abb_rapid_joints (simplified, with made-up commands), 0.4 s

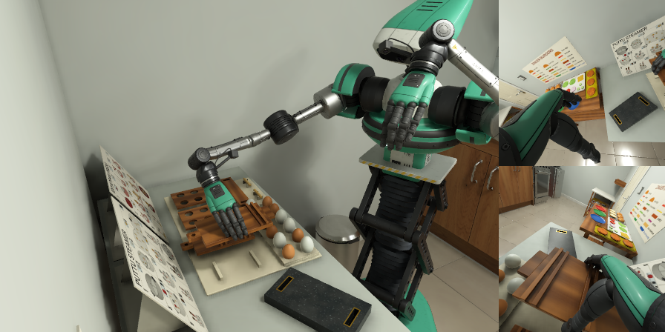R joints 68 27 -33 31 82 -91 -66, 592 -272 176, -22 14 -97, 43 90 3, 96, tips 16 -20 119, 21 114 120, 4 114 122, -13 115 117, -28 104 102. L joints 97 37 -51 107 69 -113 56, 457 124 511, 0 0 -100, -100 0 0, 96, tips 15 12 123, 21 -106 124, 4 -106 125, -13 -107 122, -28 -104 102. Torso joints 329. Base. Camera 1245 402 829, -66 -61 -44, -66 75 -4
T_ROB_R: MoveAbsJ [68.2,26.7,-33.4,31.2,82.3,-90.9,-66.1], v10, fine, tool0;
T_ROB_R: g_MoveTo 96.0;
T_ROB_R: Set_thumb [16.3,-20.0,118.8];
T_ROB_R: Set_index [20.8,114.1,119.8];
T_ROB_R: Set_middle [3.8,113.9,121.5];
T_ROB_R: Set_ring [-12.8,114.8,116.7];
T_ROB_R: Set_little [-28.4,104.2,101.8];
T_ROB_L: MoveAbsJ [96.9,37.4,-51.1,106.9,69.0,-112.6,56.4], v10, fine, tool0;
T_ROB_L: g_MoveTo 96.0;
T_ROB_L: Set_thumb [15.1,12.0,123.1];
T_ROB_L: Set_index [21.1,-105.7,124.2];
T_ROB_L: Set_middle [4.0,-106.2,125.3];
T_ROB_L: Set_ring [-12.5,-106.9,121.6];
T_ROB_L: Set_little [-28.1,-104.4,102.2];
Set_torso [328.9];
Set_base [0.0,0.0,0.0];

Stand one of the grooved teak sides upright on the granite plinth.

T_ROB_R: MoveAbsJ [58.1,32.9,-34.5,60.5,76.7,-83.1,-47.3], v300, fine, tool0;
T_ROB_R: Set_thumb [14.3,5.0,124.8];
T_ROB_R: Set_index [20.6,96.9,125.3];
T_ROB_R: Set_middle [4.0,103.1,123.4];
T_ROB_R: Set_ring [-12.2,109.4,118.6];
T_ROB_R: Set_little [-28.6,104.4,102.0];
T_ROB_L: MoveAbsJ [96.9,37.5,-51.1,106.9,69.0,-112.6,56.3], v10, fine, tool0;
